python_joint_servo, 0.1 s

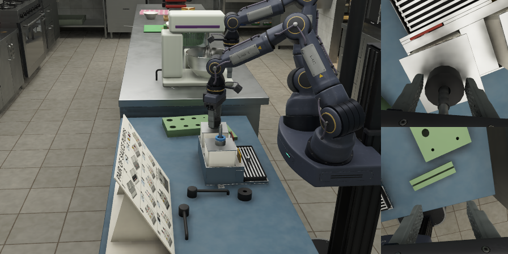R joints 4 -2 -8 108 -21 71 4, 341 -348 270, 0 0 -100, -17 -98 0, 61. L joints -67 60 -49 86 28 62 166, 440 -67 161, -1 0 -100, 49 87 -1, 58. Torso joints 529. Base. Camera 668 1473 820, -8 -91 -40, -100 8 1
right.servo_j([0.071, -0.039, -0.145, 1.891, -0.369, 1.233, 0.071])
right.gripper.move(0.061)
left.servo_j([-1.166, 1.041, -0.863, 1.499, 0.487, 1.084, 2.896])
left.gripper.move(0.058)
torso.move(0.529)
base.move(0.000, 0.000, 0.000)

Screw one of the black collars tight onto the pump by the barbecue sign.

left.servo_j([-1.166, 1.041, -0.863, 1.499, 0.486, 1.084, 2.895])
left.gripper.move(0.035)
